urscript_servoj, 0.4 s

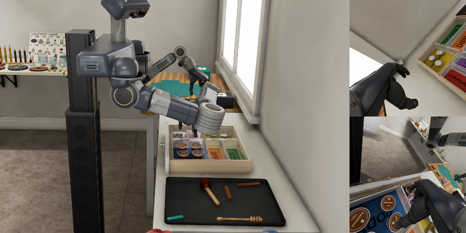R joints 8 76 -88 89 104 -66 -52, 320 111 896, 0 1 -100, -59 81 0, 64, tips 15 -8 124, 15 100 125, 6 43 74, -10 40 66, -22 39 59. L joints 93 62 -58 106 77 -90 -15, 398 420 982, 0 0 -100, -97 26 0, 70, tips 15 -4 124, 24 -89 126, 6 -89 125, -10 -40 66, -21 -39 60. Torso joints 541. Base. Camera 211 -1525 1531, 3 94 -33, 100 -2 2
servoj([0.1470, 1.3328, -1.5367, 1.5569, 1.8223, -1.1595, -0.9003]) # right
rq_move(85) # right
set_thumb([0.015, -0.008, 0.124]) # right
set_index([0.015, 0.100, 0.125]) # right
set_middle([0.006, 0.043, 0.074]) # right
set_ring([-0.010, 0.040, 0.066]) # right
set_little([-0.022, 0.039, 0.059]) # right
servoj([1.6279, 1.0769, -1.0123, 1.8488, 1.3471, -1.5638, -0.2589]) # left
rq_move(68) # left
set_thumb([0.015, -0.004, 0.124]) # left
set_index([0.024, -0.089, 0.126]) # left
set_middle([0.006, -0.089, 0.125]) # left
set_ring([-0.010, -0.040, 0.066]) # left
set_little([-0.021, -0.039, 0.060]) # left
set_torso([0.541])
set_base([0.000, 0.000, 0.0000])

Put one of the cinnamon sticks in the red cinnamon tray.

servoj([0.4787, 1.3230, -1.5575, 1.6920, 1.8273, -1.1978, -0.9349]) # right
rq_move(69) # right
set_thumb([0.015, -0.011, 0.124]) # right
set_index([0.015, 0.104, 0.124]) # right
servoj([1.6277, 1.0789, -1.0103, 1.8469, 1.3489, -1.5652, -0.2596]) # left
rq_move(67) # left
set_middle([0.006, -0.090, 0.125]) # left
set_base([0.000, 0.000, 0.0001])
